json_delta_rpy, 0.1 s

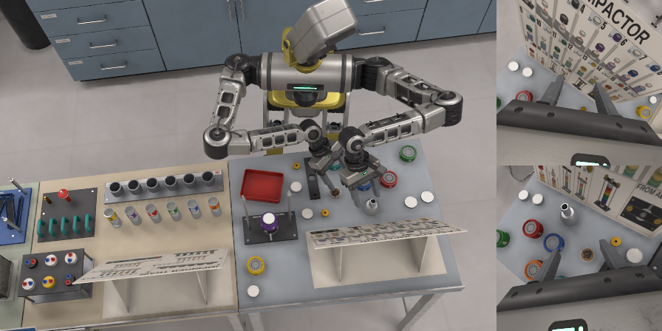R 343 124 107, 35 49 -80, 82 -58 0, 74. L 473 197 241, 41 29 -86, 58 -82 0, 56. Base. Camera 1126 25 1625, -47 -12 -88, -10 99 -8

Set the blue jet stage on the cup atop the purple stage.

{"right": {"position": {"x": -8.1, "y": 19.4, "z": -9.4}, "rotation": {"roll": -0.8, "pitch": 0.4, "yaw": 3.2}}}
